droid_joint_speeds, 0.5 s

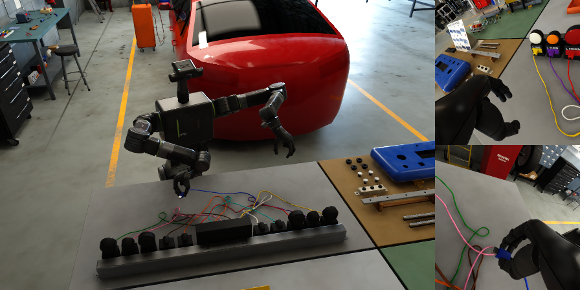R joints 111 20 -118 92 -63 106 26, 411 -167 128, 10 -10 -99, -77 -64 -1, 12, tips 15 32 124, 25 59 125, 6 59 125, -10 43 56, -22 41 51. L joints 133 74 -119 121 -112 83 -91, 441 368 215, 8 -11 -99, -77 -64 1, 44, tips 16 -17 124, 24 -76 125, 6 -76 125, -10 -40 66, -22 -39 60. Torso joints 303. Base. Camera 1603 -457 1191, -78 31 -55, 40 92 -3

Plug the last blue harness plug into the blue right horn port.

[0.12, 0.55, -0.26, 0.21, -0.85, -0.17, -1.19, 1.00, 0.000, 0.000, 0.000, 0.000, 0.000, 0.000, 0.000, 0.000, 0.000, 0.000, 0.000, 0.000, 0.000, 0.000, 0.000, 0.00, 0.00, 0.00, 0.00, 0.00, -0.01, 0.00, 0.54, 0.000, 0.000, 0.000, 0.000, 0.000, 0.000, 0.000, 0.000, 0.000, 0.000, 0.000, 0.000, 0.000, 0.000, 0.000, 0.001, 0.000, 0.000, 0.000]
